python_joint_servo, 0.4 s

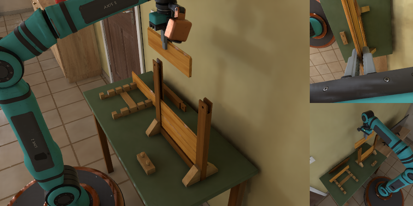R joints -19 -7 85 1 102 84, 536 165 1169, -1 1 -100, 91 41 0, 9. Base. Camera 464 -731 1585, 1 80 -60, 100 -6 -5
arm.servo_j([-0.327, -0.119, 1.479, 0.015, 1.780, 1.474])
arm.gripper.move(0.009)
base.move(0.000, 0.000, 0.000)

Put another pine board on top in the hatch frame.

arm.servo_j([-0.176, -0.110, 1.517, 0.004, 1.734, 1.321])
arm.gripper.move(0.000)
